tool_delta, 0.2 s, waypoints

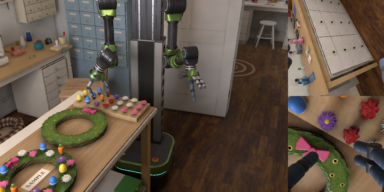R -270 792 1524, 0 100 0, 98 0 19, 52, tips 0 -35 145, 12 34 146, -12 34 146. L 294 747 1435, 21 56 -80, -14 83 55, 126, tips 0 75 145, 12 -74 147, -12 -74 147. Base. Camera 1795, 0 47 88, 100 0 0

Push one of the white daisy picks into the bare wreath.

R510524500500500500501t500500501i500501500m500501500 L500501500
